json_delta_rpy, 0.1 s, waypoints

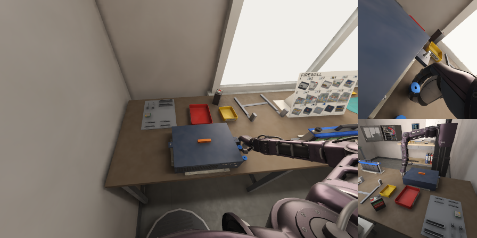R 402 -437 15, -1 0 -100, 99 -12 -1, 18, tips 13 23 104, 20 54 105, 6 53 105, -9 36 47, -18 35 43. Base. Head -12 48. Camera 127 -21 652, 66 -14 -74, -21 -98 0

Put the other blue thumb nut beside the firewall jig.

{"arm": {"position": {"x": -0.6, "y": 0.7, "z": -2.5}, "rotation": {"roll": -0.1, "pitch": -0.2, "yaw": -0.2}, "grip": 0.04, "thumb": {"thumb_x": 1.9, "thumb_y": 12.8, "thumb_z": -3.2}, "index": {"index_x": -1.3, "index_y": -8.0, "index_z": -2.2}, "middle": {"middle_x": -0.4, "middle_y": -4.9, "middle_z": -1.7}, "ring": {"ring_x": 0.7, "ring_y": -1.4, "ring_z": 0.4}, "little": {"little_x": 0.4, "little_y": -0.5, "little_z": 0.0}}, "base": {"forward": 0.4, "left": -0.6, "turn_left": 0.0}, "head": {"pan": 0.2, "tilt": 0.6}}
